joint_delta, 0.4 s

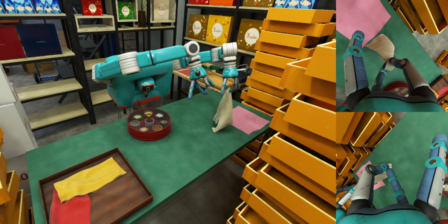R joints 119 20 -73 63 -90 85 65, 550 66 272, 43 11 -90, -90 -7 -44, 0, tips 0 -18 125, 92 0 112, 0 -9 121, -92 0 112. L joints 100 60 -65 83 -89 96 47, 578 260 248, 29 1 -96, 96 3 29, 0, tips 0 0 122, 75 0 122, 0 -13 122, -75 0 122. Torso joints 316. Base. Camera 1097 -560 648, -68 52 -52, 59 81 4

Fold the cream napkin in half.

R502501499500497498499500t500512498i504500497m500512502r496500497 L500500501496500498497500t500477480i501500500m500534473r500500500 B500500500
